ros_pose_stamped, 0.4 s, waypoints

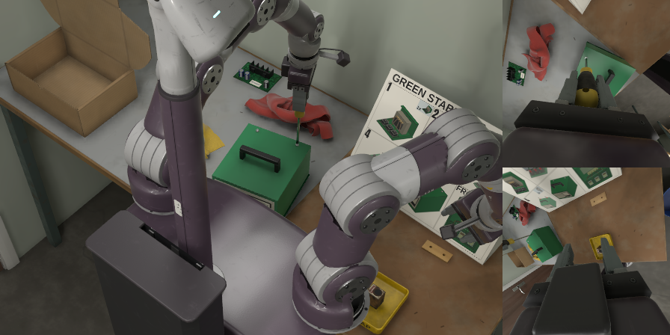R 428 -256 1099, 27 41 -87, -17 -87 -47, 54. L 519 206 1092, 1 0 -100, -91 -42 -1, 33. Base. Camera -529 -502 2313, 51 41 -76, 63 -78 0
right_pose: {position: {x: 0.4282, y: -0.2555, z: 1.0985}, orientation: {x: -0.959, y: 0.118, z: -0.114, w: 0.229}}
right_gripper: {position: 0.0537}
left_pose: {position: {x: 0.5194, y: 0.2056, z: 1.0922}, orientation: {x: -0.842, y: 0.540, z: -0.004, w: 0.004}}
left_gripper: {position: 0.0330}
base: {forward: 0.0000, left: 0.0000, turn_left: 0.000}

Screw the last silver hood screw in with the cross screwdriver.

right_pose: {position: {x: 0.4283, y: -0.2554, z: 1.0985}, orientation: {x: -0.959, y: 0.118, z: -0.115, w: 0.229}}
left_pose: {position: {x: 0.5187, y: 0.2060, z: 1.0854}, orientation: {x: -0.780, y: 0.625, z: -0.004, w: 0.004}}
left_gripper: {position: 0.0000}
base: {forward: 0.0000, left: -0.0002, turn_left: 0.000}
